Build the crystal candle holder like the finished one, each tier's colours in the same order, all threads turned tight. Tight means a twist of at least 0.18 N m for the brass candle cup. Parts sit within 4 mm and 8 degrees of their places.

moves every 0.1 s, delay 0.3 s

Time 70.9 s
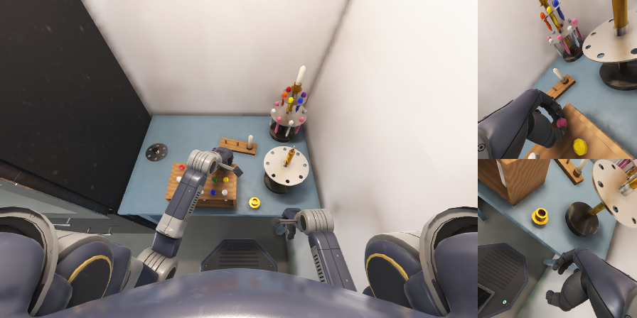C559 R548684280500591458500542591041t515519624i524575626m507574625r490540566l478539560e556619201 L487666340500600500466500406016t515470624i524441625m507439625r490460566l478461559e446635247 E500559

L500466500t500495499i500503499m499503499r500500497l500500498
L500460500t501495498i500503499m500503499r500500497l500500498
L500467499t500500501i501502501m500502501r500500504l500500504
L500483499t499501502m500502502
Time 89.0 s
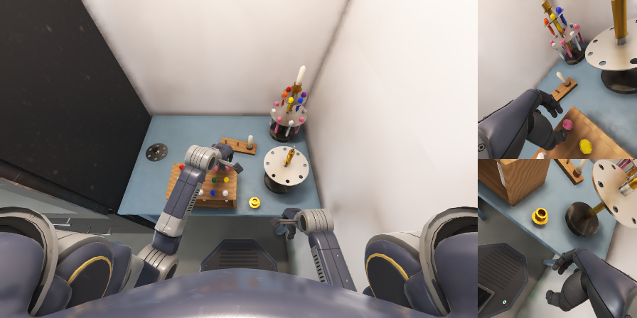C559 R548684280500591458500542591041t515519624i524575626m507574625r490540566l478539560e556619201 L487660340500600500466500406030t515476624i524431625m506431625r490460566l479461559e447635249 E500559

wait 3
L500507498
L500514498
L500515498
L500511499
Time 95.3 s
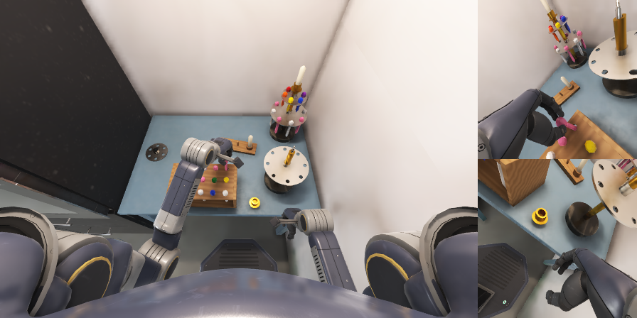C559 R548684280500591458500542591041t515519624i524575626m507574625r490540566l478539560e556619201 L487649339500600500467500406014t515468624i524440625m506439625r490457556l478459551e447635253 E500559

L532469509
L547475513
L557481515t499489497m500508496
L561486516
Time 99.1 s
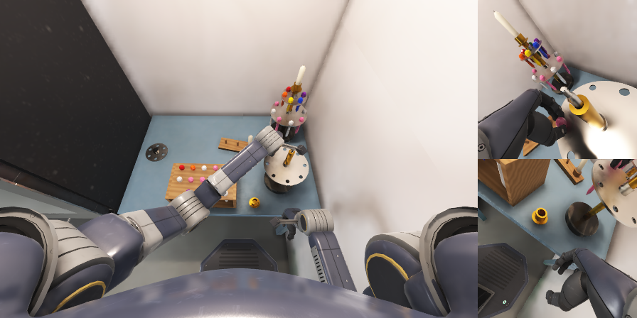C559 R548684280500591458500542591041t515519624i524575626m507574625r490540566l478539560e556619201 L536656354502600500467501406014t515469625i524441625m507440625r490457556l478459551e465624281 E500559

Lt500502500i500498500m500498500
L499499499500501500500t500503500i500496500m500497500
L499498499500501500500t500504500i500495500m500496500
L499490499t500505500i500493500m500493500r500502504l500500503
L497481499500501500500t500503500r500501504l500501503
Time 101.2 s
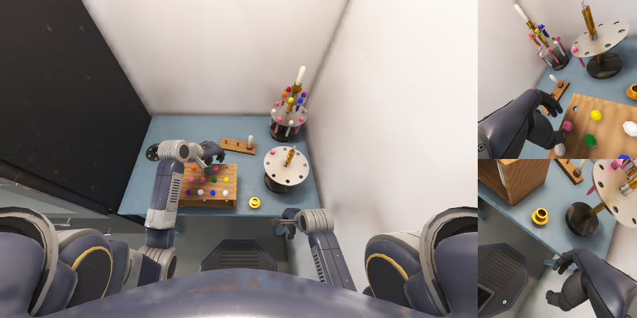C559 R548684280500591458500542591041t515519624i524575626m507574625r490540566l478539560e556619201 L475659340500600500437500423031t515476625i524431625m507430625r490460566l478460559e447635250 E500559

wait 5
L501500500
hold
hold
hold
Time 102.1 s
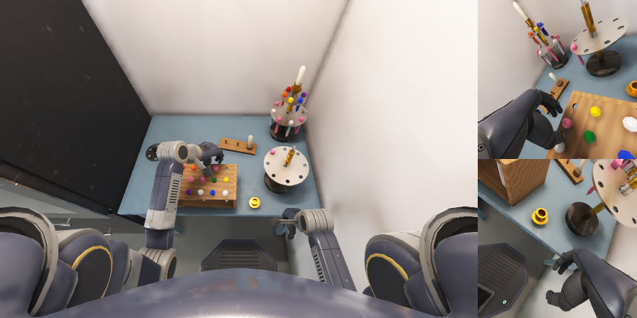C559 R548684280500591458500542591041t515519624i524575626m507574625r490540566l478539560e556619201 L475660340500600500437500423031t515476625i524431625m507430625r490460566l478460559e447635250 E500559

L501507498
L502514498
L501515498
L500511498
L500506499
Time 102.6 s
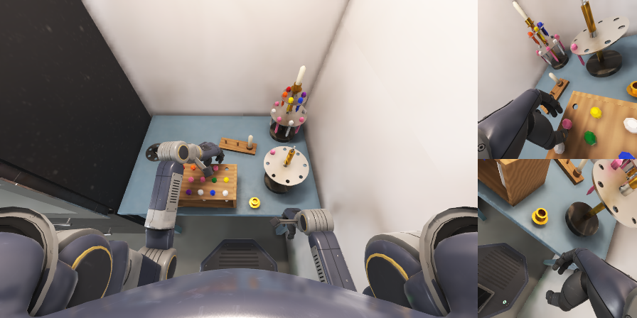C559 R548684280500591458500542591041t515519624i524575626m507574625r490540566l478539560e556619201 L475661340500600500437500423031t515476625i524431625m507430625r490460566l478460559e447635249 E500559

hold
hold
hold
Lt500494500i500504500m500505500
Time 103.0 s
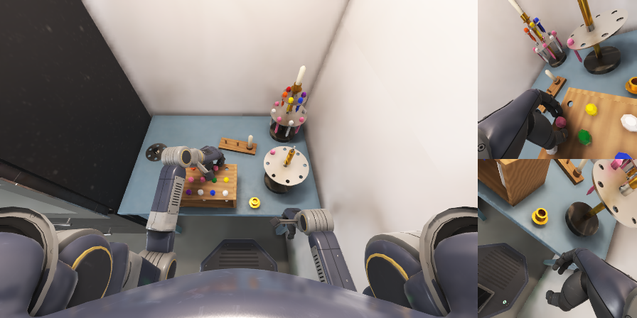C559 R548684280500591458500542591041t515519624i524575626m507574625r490540566l478539560e556619201 L475666339500600500437500423031t515476625i524431625m507430625r490460566l478460559e447635248 E500559

hold
Lt500494500i500504500m500505500
Lt500495500i500505500m500505500
L500500499t500495500m500505500
Lt500500499i500505500m500505500
Li500505500m500500499
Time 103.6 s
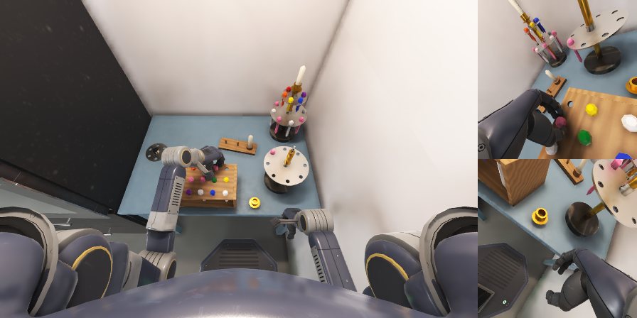C559 R548684280500591458500542591041t515519624i524575626m507574625r490540566l478539560e556619201 L475666340500600500437500423021t515471625i524435625m507435625r490460566l478460559e447635248 E500559

Li500505500
Lt500499500i500505500
Lt500495499i499501499m500503499
Lt501490498i499502499m499505499r500500497l501500498
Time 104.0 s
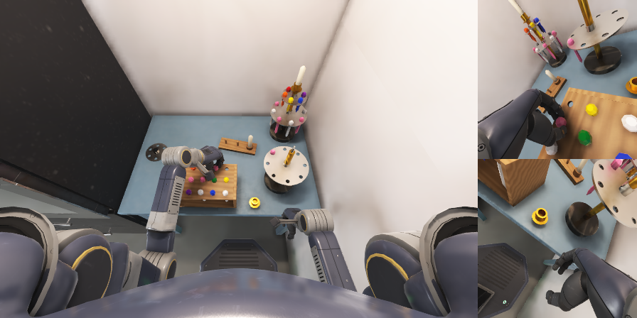C559 R548684280500591458500542591041t515519624i524575626m507574625r490540566l478539560e556619201 L475666340500600500437500423017t515471625i524440625m507438626r490460566l478460559e447635248 E500559

Lt501493499i499500499m500503500
L500498499t501493498i499502499m500503499r500500497l501500497
L500494499i499503499m500504499r500500497
L500492499t500493498i499504499l500500498
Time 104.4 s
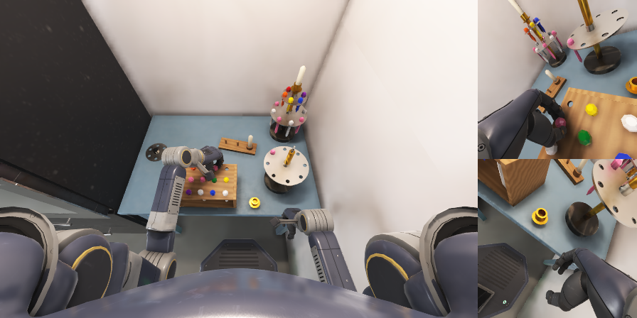C559 R548684280500591458500542591041t515519624i524575626m507574625r490540566l478539560e556619201 L475667339500600500437500423015t515470624i524442625m506439625r490460565l478460559e447635248 E500559

L500492499m499505498r500500497l500500498
L500493499t500492498l500499498
L500494500m500505498r500499497l500499498
L500494499l500499498
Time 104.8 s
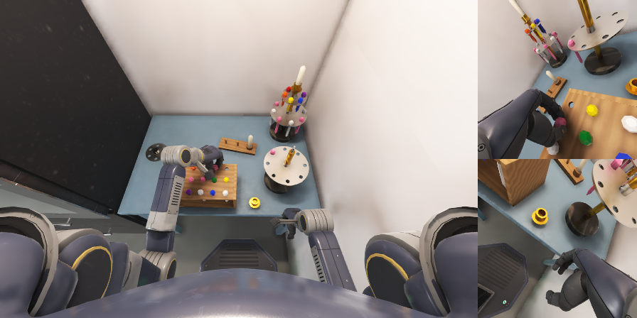C559 R548684280500591458500542591041t515519624i524575626m507574625r490540566l478539560e556619201 L475665339500600500437500423014t516469624i523441625m506439625r490460561l479460555e447635248 E500559

L500494499r500499498l500499498
L499494499
L499494499t500491497r499499499l500499499
L500492499r499499499
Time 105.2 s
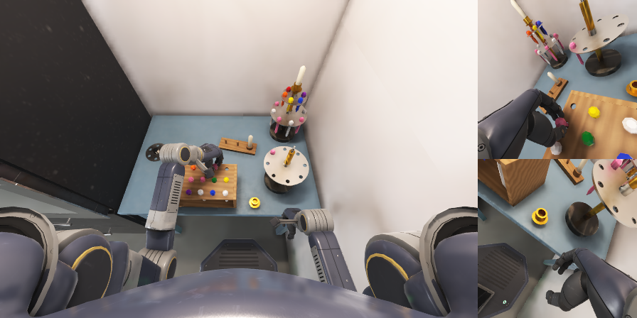C559 R548684280500591458500542591041t515519624i524575626m507574625r490540566l478539560e556619201 L475662340500600500437500423014t515469624i523442625m506439625r490459558l479459553e447635249 E500559

L500490499m500505498
L500487499i500504498m500506498r500499499
L500483499t500490498
L500478499
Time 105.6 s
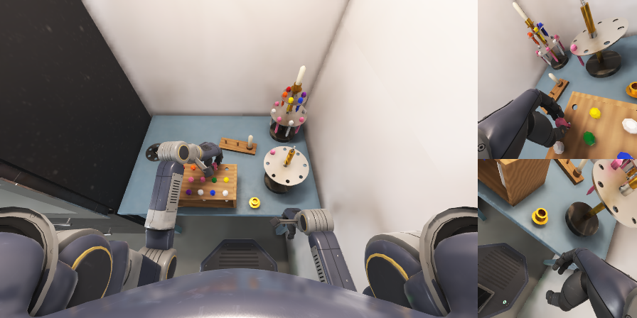C559 R548684280500591458500542591041t515519624i524575626m507574625r490540566l478539560e556619201 L475659339500600500437500423014t515469624i523442625m506439625r490458557l478458551e447635250 E500559

L500474499
L500472499500501500500
L500472499
L506469498m499507497
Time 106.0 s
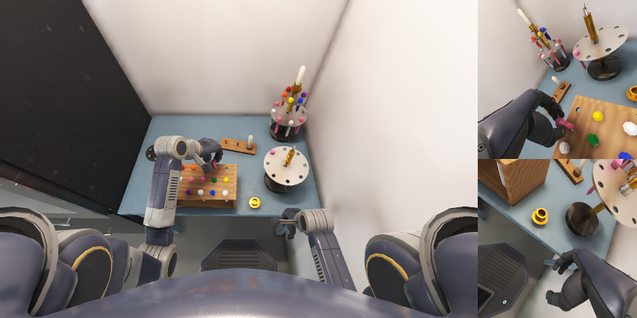C559 R548684280500591458500542591041t515519624i524575626m507574625r490540566l478539560e556619201 L475652340500600500437500423014t515469624i524442625m507439625r490457556l478458551e446635253 E500559

L517465496
L532466493
L547473491
L557481489
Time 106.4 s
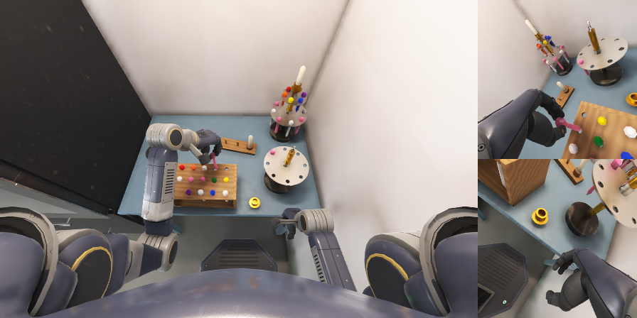C559 R548684280500591458500542591041t515519624i524575626m507574625r490540566l478539560e556619201 L476640339500600500436500423014t515469624i524442625m507439625r490457556l478458551e446634260 E500559

L561487488i499500500
L561491488499500500500
L561494489
L561496489
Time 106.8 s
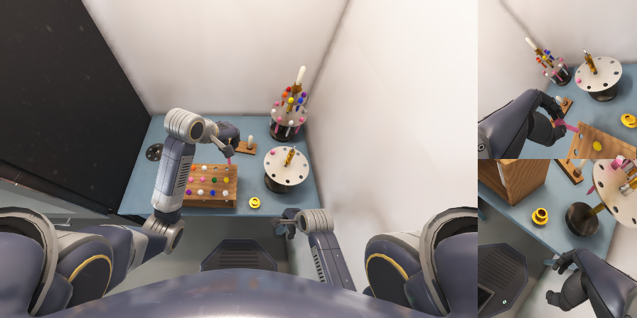C559 R548684280500591458500542591041t515519624i524575626m507574625r490540566l478539560e556619201 L495628336500600500436500423012t515469624i524444624m506439625r490457556l478458551e450631271 E500559

L561498488
L561500488
L561501489
L557503490t499490497i500501500m500508496
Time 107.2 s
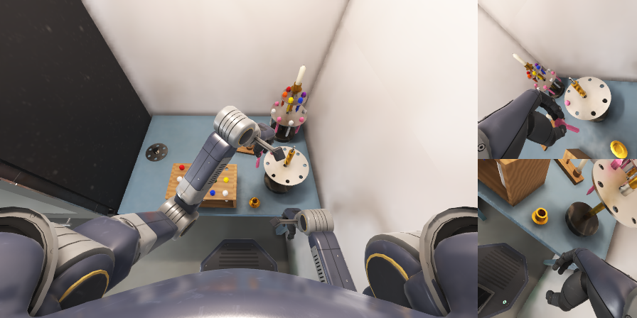C559 R548684280500591458500542591041t515519624i524575626m507574625r490540566l478539560e556619201 L522625332499600499436499423013t515468624i523443624m506439625r490457556l478458551e459626280 E500559

L551505490
L539508492
L524510495
L510508498
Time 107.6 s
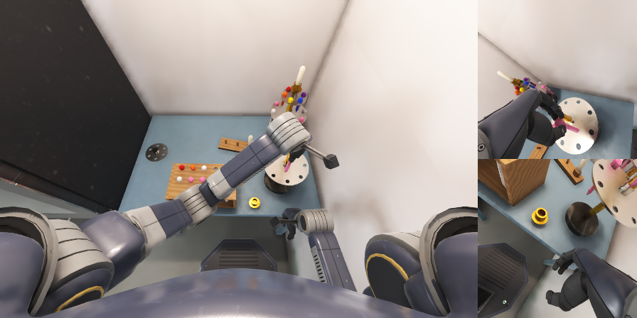C559 R548684280500591458500542591041t515519624i524575626m507574625r490540566l478539560e556619201 L549626327499600499436499423013t515468624i523443624m506439625r490457556l478458551e472619285 E500559

L502504499
hold
hold
Lt498490497
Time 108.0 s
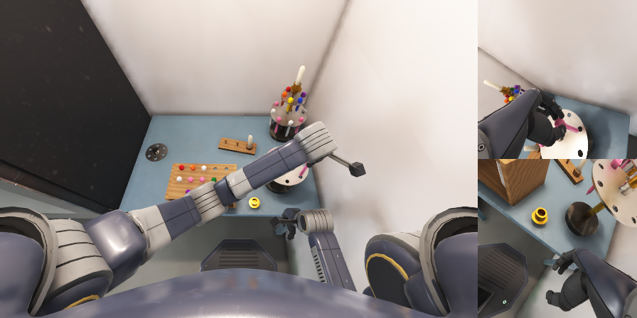C559 R548684280500591458500542591041t515519624i524575626m507574625r490540566l478539560e556619201 L561629325500600500436500423012t515468624i523443624m506439625r490457556l478458551e478616285 E500559

hold
hold
Li501500500
hold
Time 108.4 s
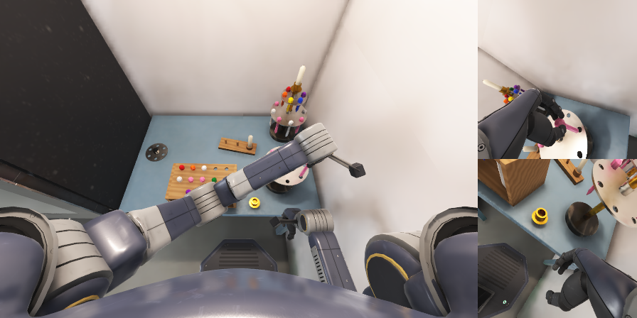C559 R548684280500591458500542591041t515519624i524575626m507574625r490540566l478539560e556619201 L561630325500600500436500423012t515468624i523443624m506439625r490457556l478458551e478616285 E500559

hold
Lt498492498i500499501
Lt499496499i499500500m500505498
L498499499t499497499r500500501l501501501
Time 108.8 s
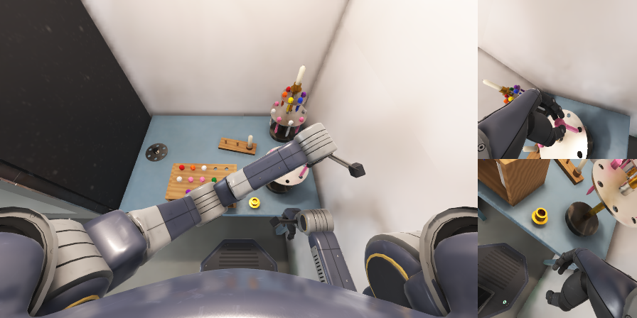C559 R548684280500591458500542591041t515519624i524575626m507574625r490540566l478539560e556619201 L561630325500600500436500423013t515468624i524443624m506438625r490457556l478458551e478616285 E500559

Lr500500502l501501502
Lm500504499r500501502
Lr500501502
hold
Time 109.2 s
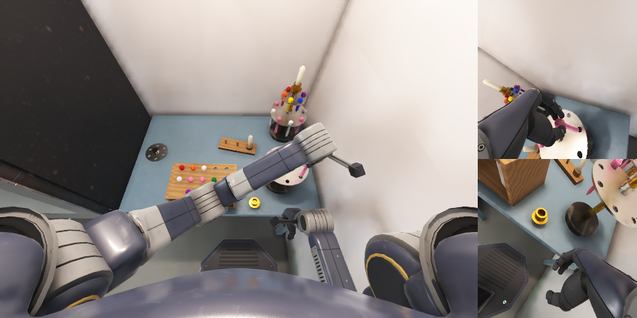C559 R548684280500591458500542591041t515519624i524575626m507574625r490540566l478539560e556619201 L561630325500600500436500423014t514469624i523443625m506439625r490457556l478458551e478616285 E500559

hold
L501503498501500500500
L503507498502500500500
L502512498
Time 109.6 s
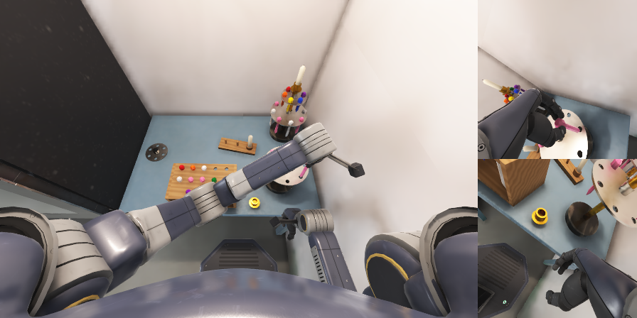C559 R548684280500591458500542591041t515519624i524575626m507574625r490540566l478539560e556619201 L561630325500600500436500423014t514470624i523443624m507438625r490459559l479459553e478616285 E500559

L500517499
L499528499
L499537499
L499540499
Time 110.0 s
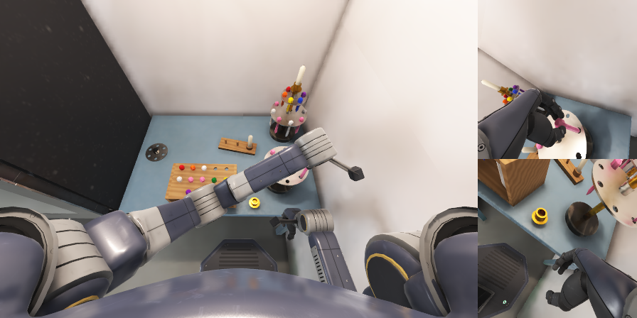C559 R548684280500591458500542591041t515519624i524575626m507574625r490540566l478539560e556619201 L562633325500600501436501423014t514470624i523443625m507438625r490459559l479459553e478617284 E500559

L499537499
L499527499
L499516498t501496499l500501501
L499506499
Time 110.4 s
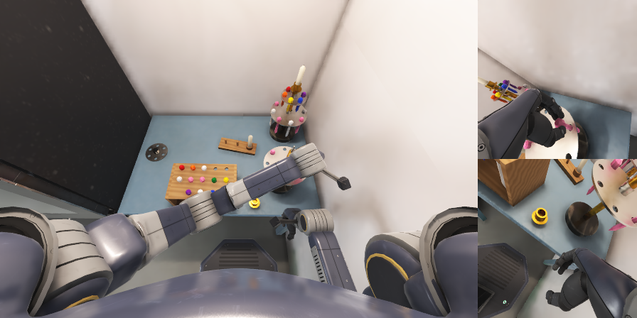C559 R548684280500591458500542591041t515519624i524575626m507574625r490540566l478539560e556619201 L562648325500600501436501423014t514470624i523443625m507438625r490459559l479459553e474621281 E500559

L499502499
Lt500495499
Lt500494499i500501500m499505498l501500499
Lt500493498r500499499l500499499
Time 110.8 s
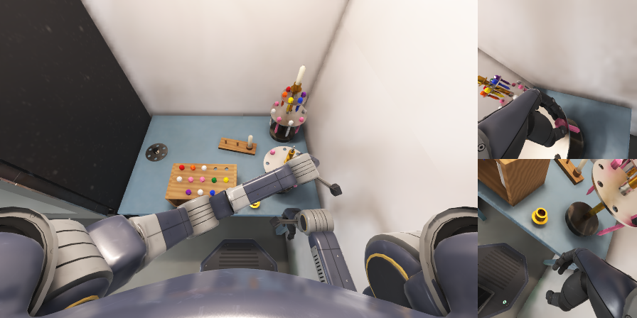C559 R548684280500591458500542591041t515519624i524575626m507574625r490540566l478539560e556619201 L562656325500600502436501423014t515470624i523443625m507439625r490459559l478460554e473623279 E500559

Lt500496499m500503499
L499499499500501500500t500501500i500499500m501500500r500500501l500500501
Lt500502500i500498500m501498500r500501501
L499499499500501500500t500503500i500497500m500497500
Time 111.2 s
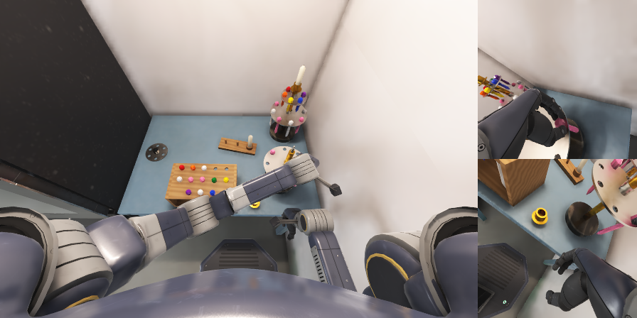C559 R548684280500591458500542591041t515519624i524575626m507574625r490540566l478539560e556619201 L562656325500600502436501423013t515469624i523443625m506439625r490458559l478460553e473623279 E500559

L499500499500502500500t500504500i500496500m500496500
Lt500505500i500491500m500494500r500500501l500501501
L499494499t500503500i500492501r500500502l500500502
L499484498i500494501r500500503l500500502
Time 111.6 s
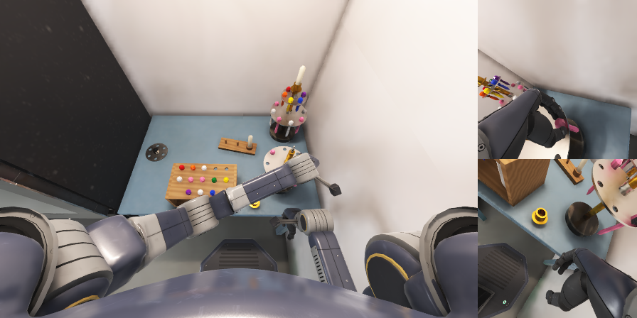C559 R548684280500591458500542591041t515519624i524575626m507574625r490540566l478539560e556619201 L562656325500600501435501424018t515472624i523442625m507437625r490459560l478460554e473623279 E500559

L496470494500501499500i500497500r500499503e500497507
L492456486r500500502l500500502
L481451479500501500500m499500500r500500502
L466456476500502501500
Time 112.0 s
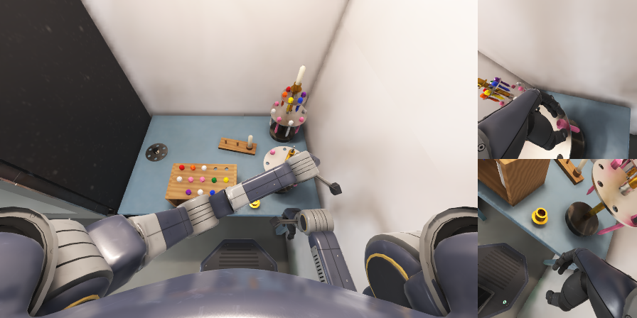C559 R548684280500591458500542591041t515519624i524575626m507574625r490540566l478539560e556619201 L562654325500600501434501425029t515476624i523433625m507431625r490459562l478460556e473623279 E500559

L452468476500502501500r500500502l501500501
L442482479500502500500r500501501
L437494483499503500500r500501501
L435503487499503501500l500501501
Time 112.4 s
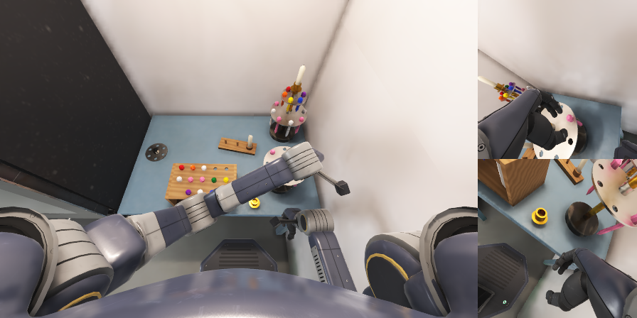C559 R548684280500591458500542591041t515519624i524575626m507574625r490540566l478539560e556619201 L554635317501600502433502426030t515476624i523431625m506431625r490459564l478460558e470623280 E500559

L435509490
L436514492500502501500
L437518495500503501500
L437521499499503501500
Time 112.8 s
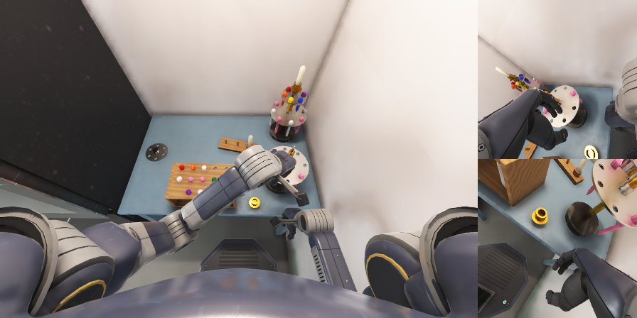C559 R548684280500591458500542591041t515519624i524575626m507574625r490540566l478539560e556619201 L528631310501600501430502429030t515476624i523431625m506431625r490460566l479460559e456631268 E500559

L439523502
L440525505500502500500
L442527510501503501500
L444529515
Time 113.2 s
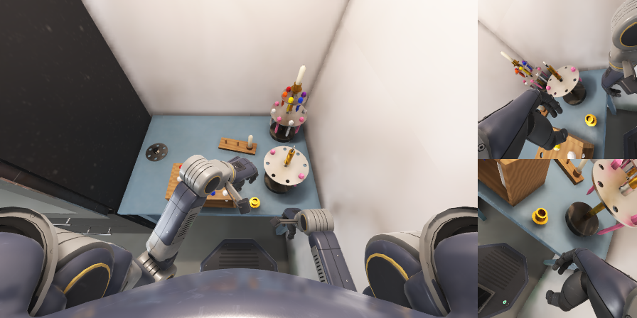C559 R548684280500591458500542591041t515519624i524575626m507574625r490540566l478539560e556619201 L501638309501600501427501431030t515476624i523431625m506431625r490460566l478461559e445635244 E500559

L450528522500502501500
L458526530
L471520531
L486514524500501501500
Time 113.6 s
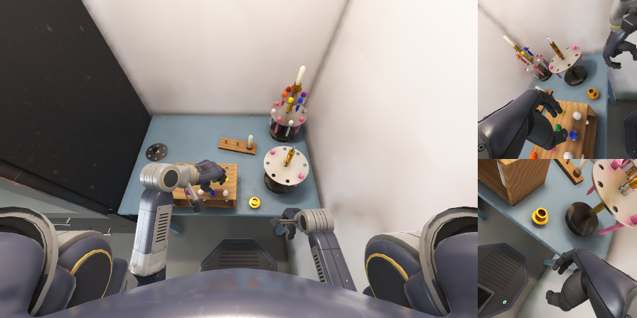C559 R548684280500591458500542591041t515519624i524575626m507574625r490540566l478539560e556619201 L475650313500600500425501434030t515476624i523431625m506431625r490460566l478461559e448633230 E500559

L496508515
hold
hold
hold
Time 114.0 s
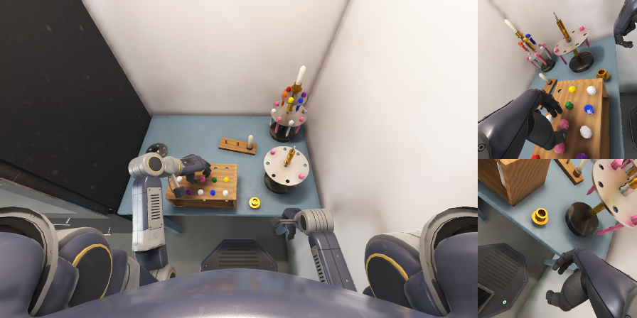C559 R548684280500591458500542591041t515519624i524575626m507574625r490540566l478539560e556619201 L463659324501600500424500435030t515476624i523431625m506431625r490460566l478461559e449635239 E500559

hold
hold
hold
hold
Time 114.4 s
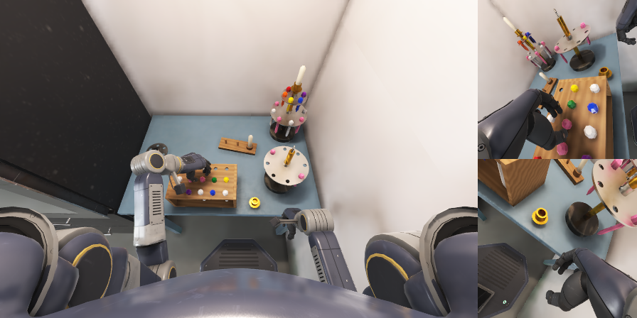C559 R548684280500591458500542591041t515519624i524575626m507574625r490540566l478539560e556619201 L462660326500600500424500435030t515476624i523431625m506431625r490460566l478461559e449635241 E500559

hold
hold
L501500499
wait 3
L500507499500497500500
L499515499500494500500
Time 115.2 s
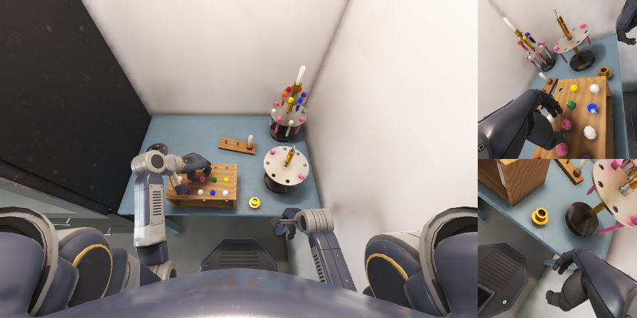C559 R548684280500591458500542591041t515519624i524575626m507574625r490540566l478539560e556619201 L463660326500600500424500435030t515476624i523431625m506431625r490460566l478461559e449635241 E500559

L500515498
L500511498
L500506499
hold
